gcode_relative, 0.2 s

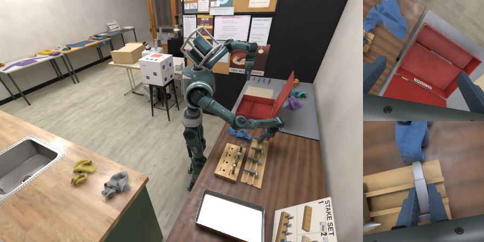R 514 -193 40, -39 13 -91, 33 94 0, 16. L 403 107 428, 0 0 -100, 0 100 0, 110. Base. Camera 121 -1238 1005, -16 78 -61, 99 14 -7

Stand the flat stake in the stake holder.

T1 G91 G1 X-1.7 Y-1.1 Z13.5 A-0.5 B-1.4 C0.0 S0.0
